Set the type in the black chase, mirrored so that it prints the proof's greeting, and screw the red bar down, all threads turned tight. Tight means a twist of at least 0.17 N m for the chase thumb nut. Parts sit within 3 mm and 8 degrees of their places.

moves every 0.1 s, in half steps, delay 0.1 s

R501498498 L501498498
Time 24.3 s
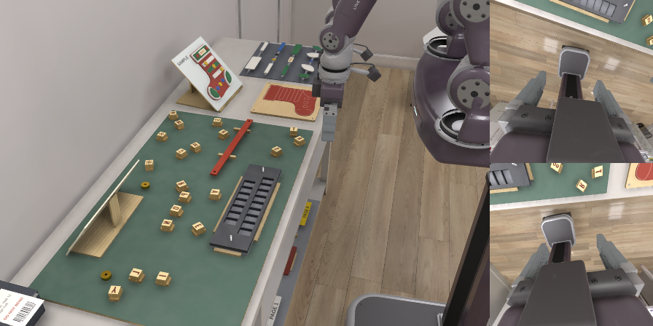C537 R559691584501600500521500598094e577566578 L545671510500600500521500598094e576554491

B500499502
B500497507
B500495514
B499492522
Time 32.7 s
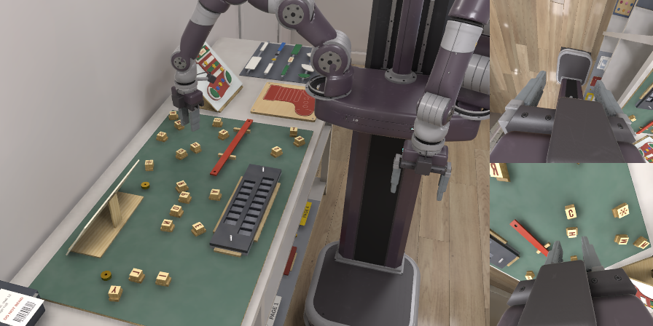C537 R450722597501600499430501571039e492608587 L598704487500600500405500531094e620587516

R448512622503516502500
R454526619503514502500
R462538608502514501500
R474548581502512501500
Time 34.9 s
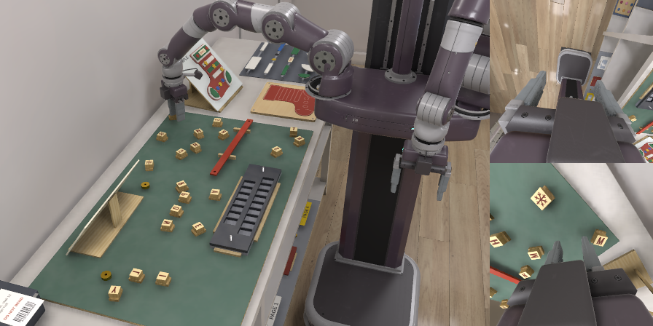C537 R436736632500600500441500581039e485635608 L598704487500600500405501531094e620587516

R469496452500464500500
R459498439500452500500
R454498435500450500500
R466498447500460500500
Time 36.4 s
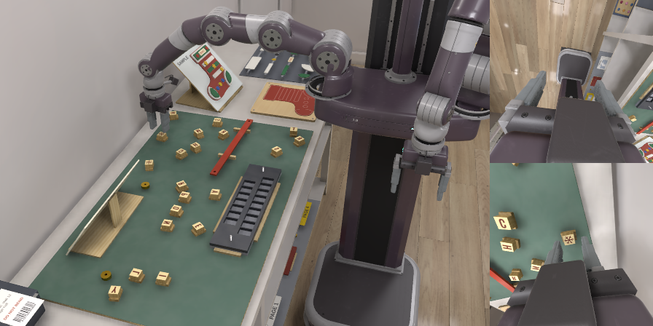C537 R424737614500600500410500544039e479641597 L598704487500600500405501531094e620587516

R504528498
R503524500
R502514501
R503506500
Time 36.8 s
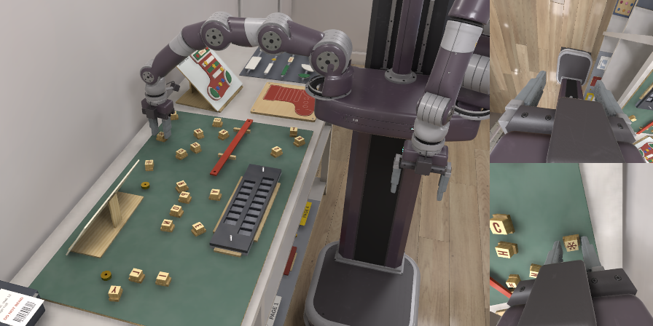C537 R424742613500600500410500544039e479644597 L598704487500600500405501531094e620587516

hold
hold
R500496500500500500481
hold
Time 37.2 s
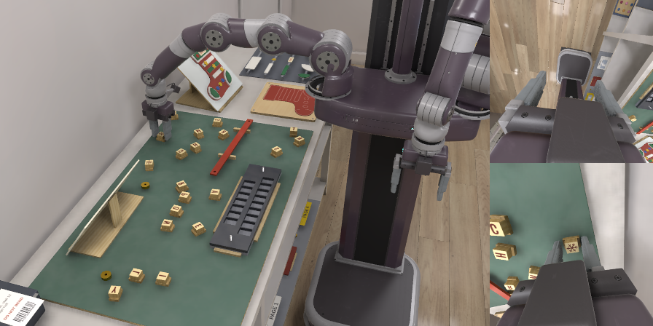C537 R424743613500600500410500544039e478645597 L598704487500600500405501531094e620587516

R503498500
hold
R503494500
R503488500
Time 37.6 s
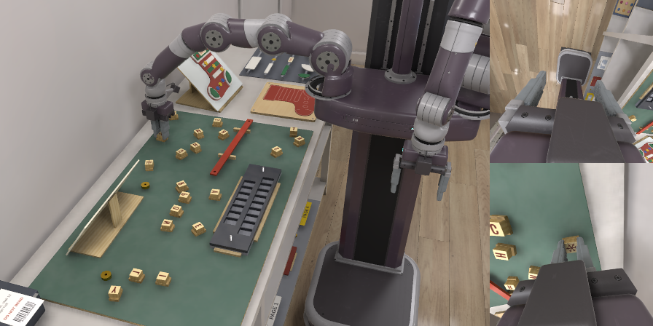C537 R424743613500600500410500544023e478645597 L598704487500600500405501531094e620587516

R503474500
R504454498
R510442487
R518444471500498500500
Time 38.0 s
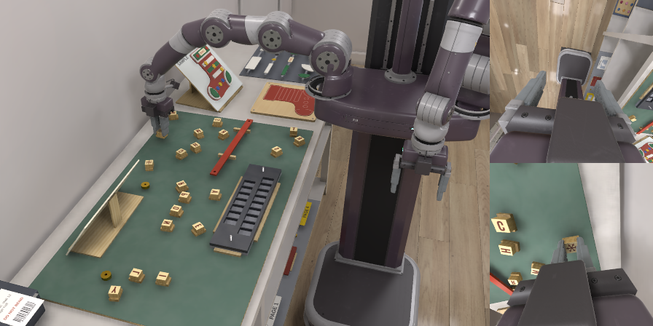C537 R425736613500600500410500544023e480637596 L598704487501600500405501531094e620587516

R532462447
R546478419500496500500
R560492399
R566496389498496499500
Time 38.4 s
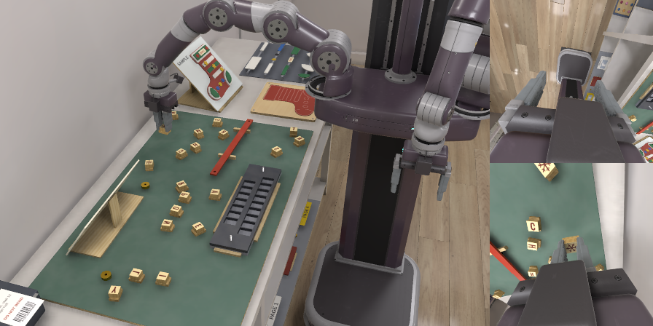C537 R431730602500600500409500542023e482626590 L598704487501600500405501531094e620587516

R568498383498494499500
R568500383
R571500382498496499500
R571498382498494499500
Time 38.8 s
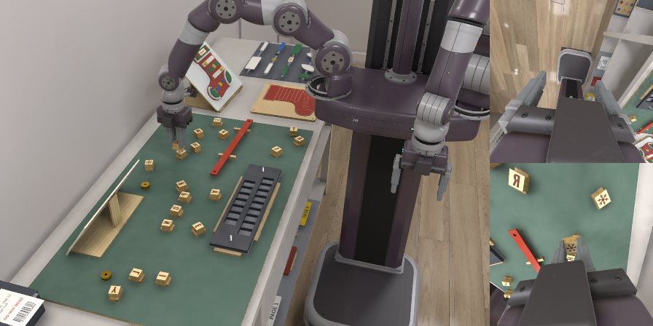C537 R444730577500600501408499540023e486616576 L598704487501600500405501531094e620587516

R569498381
R570500380497496500500
R572500381497494500500
R572498381
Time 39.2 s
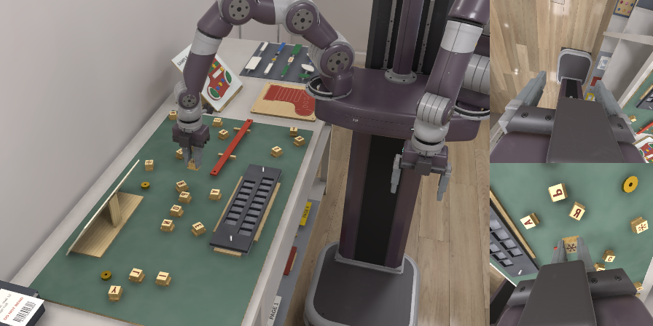C537 R458730552499600501407499537023e492611560 L598704487501600500405501531094e620587516

R569498381497496498500
R571500382497496498500
R568500386498496499500
R564502395498494499500
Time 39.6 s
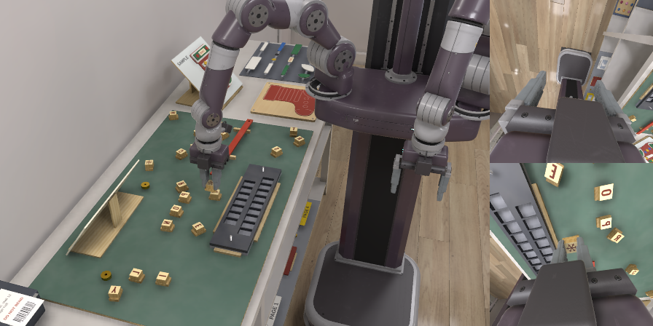C537 R473730527499600500406499534023e501610543 L598704487501600500405501531094e620587516

R552506416
R536514442
R522518466
R510518485497498500500
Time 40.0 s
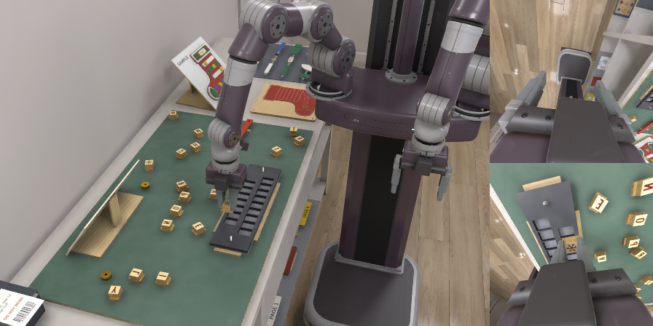C537 R483731509500600501405499531023e508612531 L598704487500600500405501531094e620587516

R504512495
hold
R502500501
hold
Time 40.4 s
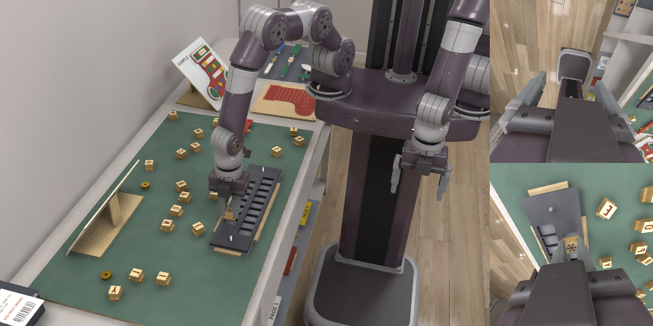C537 R484734507499600500405500530023e508615529 L598704487500600500405501531094e620587516

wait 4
R503498502
hold
hold
hold
R500502503
R502508504e489506494 Le502500501
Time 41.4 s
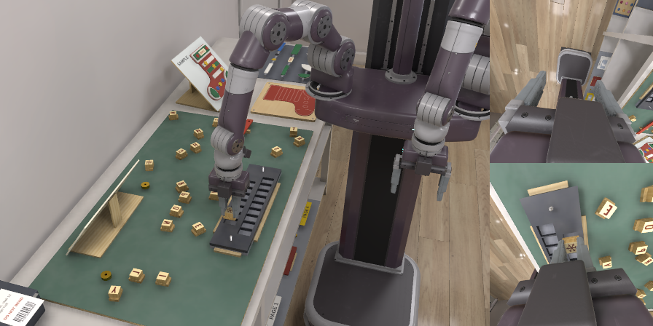C537 R484735507500600500405500530023e508615529 L598704487500600500405501531094e620587516

R502520504
R502528501
R502524501
R502512501500500500497
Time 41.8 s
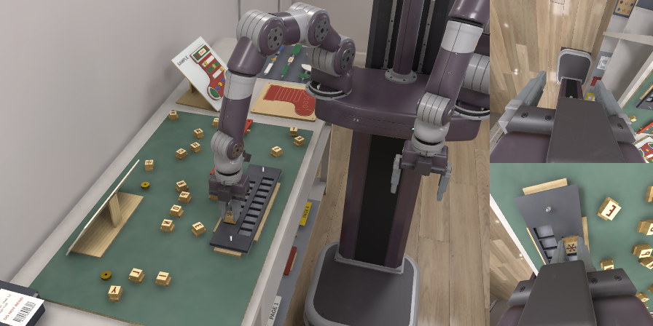C537 R484739507500600500405500530023e506618527 L598704487500600500405501531094e620588516

R502504501
hold
hold
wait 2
R502498501500500500516
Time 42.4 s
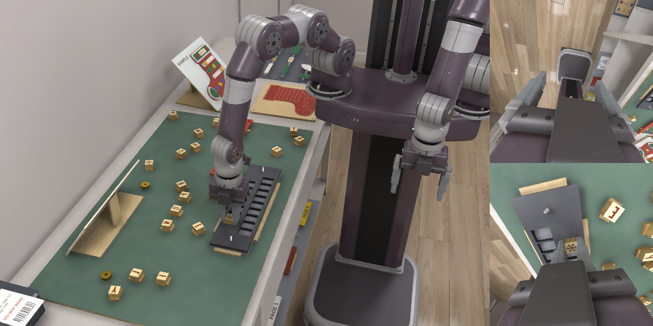C537 R484741507500600500405500530023e505619527 L598704487500600500405501531094e620587516

hold
hold
hold
R502494501
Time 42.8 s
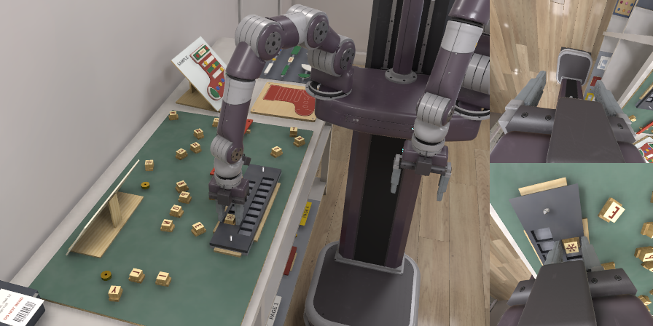C537 R484741507500600500405500530039e505620527 L598704487500600500405501531094e620587516

R502488501
R503476502
R502462507
R497460520500498500500
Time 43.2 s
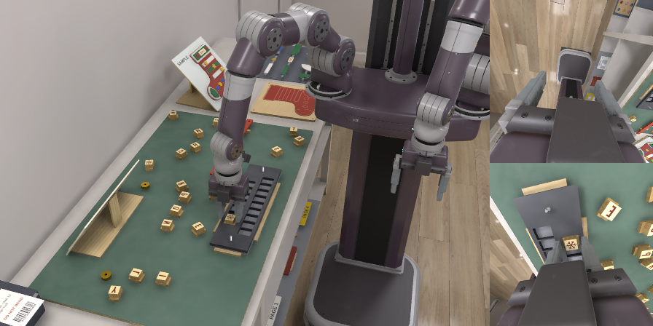C537 R484738507500600500405500530039e506618528 L598704487500600500405501531094e620587516

R487470538500496500500
R476484565502492501500
R465494592503490500500
R458498610503490500500
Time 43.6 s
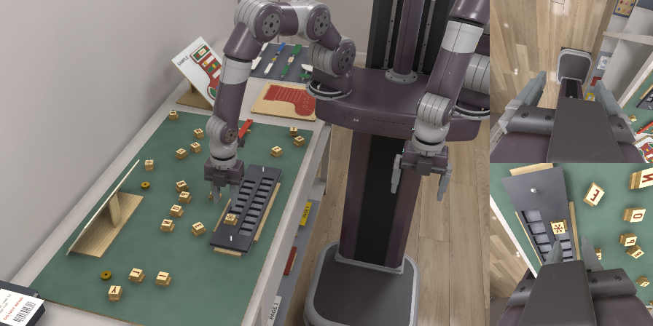C537 R480732518500600500403500526039e504612534 L598704487500600500405500531094e620587516

R455498620504488501500
R454498625503488502500
R454498622503488502500
R453498623504490501500
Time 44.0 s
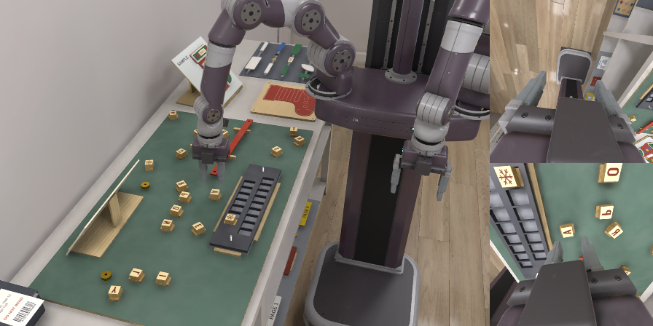C537 R470732543500600501402499518039e496610550 L598704487500600500405500531094e620588516

R452498628506490502500
R452498628505488504500
R453498626503488502500
R453498626504488501500
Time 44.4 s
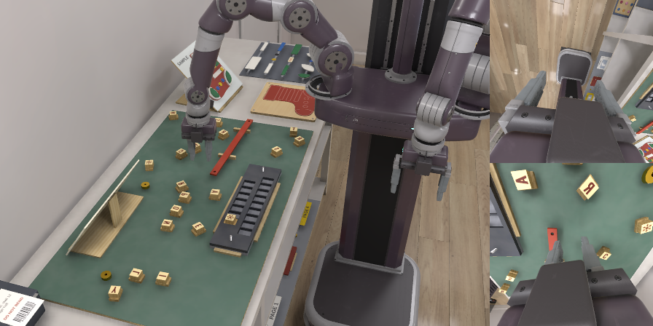C537 R460732570499600502400499510039e491611568 L598704487500600500405500531094e620588516

R453498626506488502500
R454498625506488502500
R453498626504488501500
R453498623503490502500
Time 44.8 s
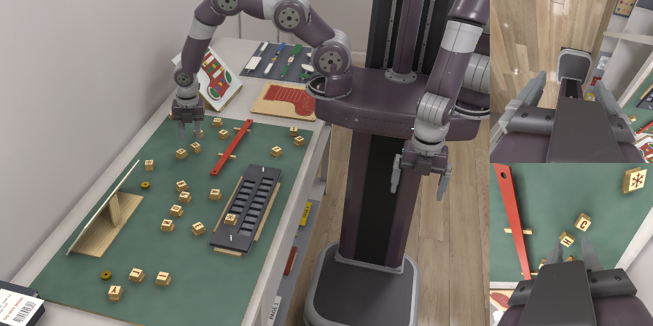C537 R450732596498600504400498501039e488615585 L598704487500600500405500531094e620588516

R450498627505490504500
R452498628506488502500
R454498625504488501500
R455498617503488502500
